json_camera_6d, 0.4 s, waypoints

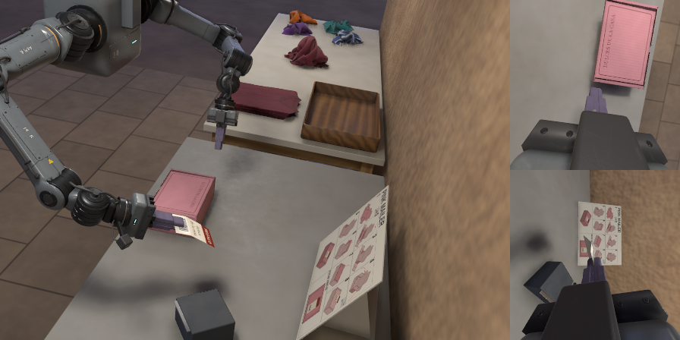R -185 129 1241, 87 23 44, 41 -83 -39, 0. L -121 -80 1724, -16 98 10, -98 -17 12, 0. Base. Camera 1013, 12 -85 -51
{"right": {"position": [-0.185, 0.129, 1.241], "rotation": [-0.274, -0.515, 0.812, 0.410, -0.827, -0.386], "gripper": 0.000}, "left": {"position": [-0.121, -0.080, 1.724], "rotation": [-0.135, 0.079, -0.988, -0.978, -0.169, 0.120], "gripper": 0.000}, "base": [0.000, 0.000, 0.000]}

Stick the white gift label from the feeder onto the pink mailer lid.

{"right": {"position": [-0.220, 0.080, 1.382], "rotation": [-0.112, -0.512, 0.852, 0.378, -0.814, -0.440], "gripper": 0.000}, "left": {"position": [-0.132, -0.040, 1.699], "rotation": [-0.135, 0.129, -0.982, -0.980, -0.162, 0.114], "gripper": 0.000}, "base": [0.000, 0.000, 0.000]}
